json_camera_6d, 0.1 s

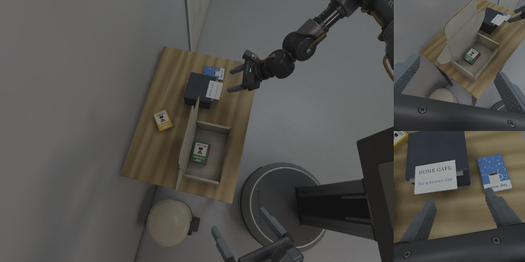R 139 -200 946, -66 11 74, 16 -95 28, 72. L 95 200 512, -40 -47 78, 92 -21 34, 110. Base. Camera 953, -2 -28 -96
{"right": {"position": [0.139, -0.200, 0.946], "rotation": [-0.731, -0.304, -0.611, 0.159, -0.946, 0.281], "gripper": 0.072}, "left": {"position": [0.095, 0.200, 0.512], "rotation": [-0.005, -0.856, -0.517, 0.915, -0.212, 0.342], "gripper": 0.110}, "base": [0.000, 0.000, 0.000]}

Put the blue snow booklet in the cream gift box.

{"right": {"position": [0.130, -0.241, 0.977], "rotation": [-0.720, -0.300, -0.626, 0.151, -0.948, 0.280], "gripper": 0.072}, "left": {"position": [0.095, 0.200, 0.512], "rotation": [-0.005, -0.856, -0.517, 0.915, -0.212, 0.343], "gripper": 0.110}, "base": [0.000, 0.000, 0.000]}
